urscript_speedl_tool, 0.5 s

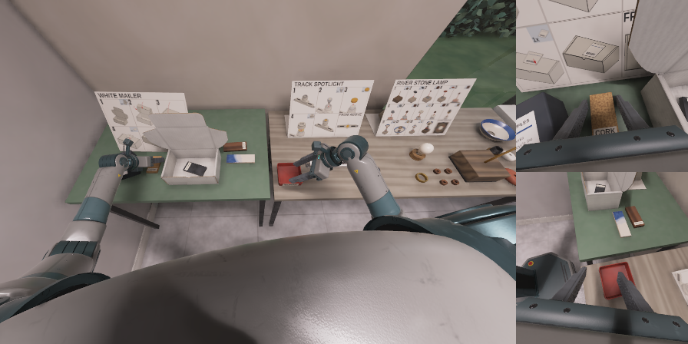R 158 643 355, -50 85 16, 31 0 95, 73. L -547 767 498, 0 81 59, 100 0 0, 67. Base. Camera 785, 0 87 48, 100 0 0

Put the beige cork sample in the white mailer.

speedl(in_tool([0.000, 0.000, 0.000, 0.00, 0.00, 0.00]), a=5) # right
rq_move(109) # right
speedl(in_tool([0.019, 0.006, -0.035, -0.02, 0.00, 0.04]), a=5) # left
rq_move(168) # left
set_base([0.000, 0.000, 0.000])
